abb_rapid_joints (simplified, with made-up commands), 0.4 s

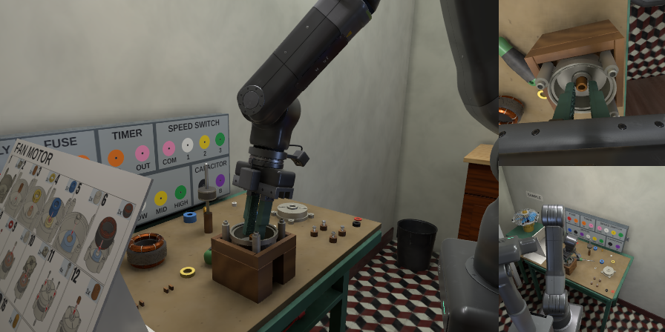R joints -12 36 102 19 36 -70, 488 70 112, 10 22 -97, -92 39 0, 18. Torso joints 503. Base. Camera 243 608 381, 41 -88 -24, -91 -42 -1
MoveAbsJ [-11.8,35.5,101.7,19.0,36.2,-70.3], v10, fine, tool0;
g_MoveTo 18.0;
Set_torso [502.9];
Set_base [0.0,0.0,0.0];

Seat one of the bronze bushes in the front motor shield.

MoveAbsJ [-13.6,35.6,101.3,13.1,37.8,-63.9], v60, fine, tool0;
g_MoveTo 29.3;
Set_base [0.0,-0.1,0.0];
